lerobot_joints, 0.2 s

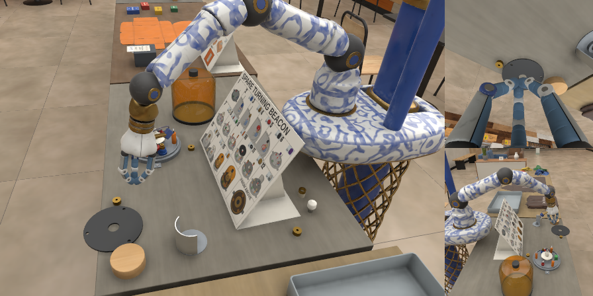R joints -2 59 22 67 -24 45 -66, 688 162 120, 22 8 -97, -6 100 7, 0, tips 0 -8 147, 6 3 148, -7 3 147. Torso joints 582. Base. Camera 635 848 722, -20 -77 -60, -97 23 4
{"j1.pos": -2.2, "j2.pos": 58.9, "j3.pos": 21.7, "j4.pos": 67.1, "j5.pos": -23.5, "j6.pos": 44.6, "j7.pos": -65.9, "grip.pos": 0, "thumb_x.pos": 0.0, "thumb_y.pos": -8.2, "thumb_z.pos": 146.7, "index_x.pos": 5.6, "index_y.pos": 3.1, "index_z.pos": 147.7, "middle_x.pos": -6.9, "middle_y.pos": 3.3, "middle_z.pos": 147.2, "t1.pos": 582.3, "forward.pos": 0.0, "left.pos": 0.0, "turn_left.pos": 0.0}

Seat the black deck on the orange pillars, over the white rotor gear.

{"j1.pos": -5.4, "j2.pos": 64.8, "j3.pos": 19.9, "j4.pos": 59.8, "j5.pos": -23.1, "j6.pos": 43.0, "j7.pos": -61.1, "grip.pos": 0, "thumb_x.pos": 0.0, "thumb_y.pos": -4.1, "thumb_z.pos": 144.5, "index_x.pos": -1.2, "index_y.pos": -0.6, "index_z.pos": 144.0, "middle_x.pos": -0.5, "middle_y.pos": 0.3, "middle_z.pos": 143.7, "t1.pos": 582.3, "forward.pos": 0.0, "left.pos": 0.0, "turn_left.pos": 0.0}
